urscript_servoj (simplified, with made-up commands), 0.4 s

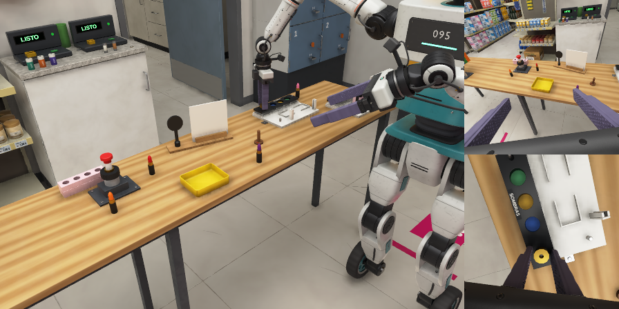R joints -14 118 -54 91 -34 33 162, 216 -650 853, 0 0 -100, 43 90 0, 38. L joints 64 23 -46 93 78 -63 165, 574 -57 1130, 32 -80 -50, -93 -37 0, 128. Torso joints 404. Base. Camera 1302 479 1531, -54 -67 -51, -77 64 -4
right: servoj([-0.2512, 2.0676, -0.9342, 1.5877, -0.6008, 0.5737, 2.8356])
right: rq_move(179)
left: servoj([1.1112, 0.3952, -0.8009, 1.6166, 1.3625, -1.0990, 2.8846])
left: rq_move(0)
set_torso([0.404])
set_base([0.000, 0.000, 0.0000])

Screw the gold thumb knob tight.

right: servoj([-0.1203, 2.0203, -0.9720, 1.5843, -0.7680, 0.6237, 2.1625])
left: servoj([1.1086, 0.3958, -0.8016, 1.6162, 1.3621, -1.0970, 2.8824])
set_torso([0.405])
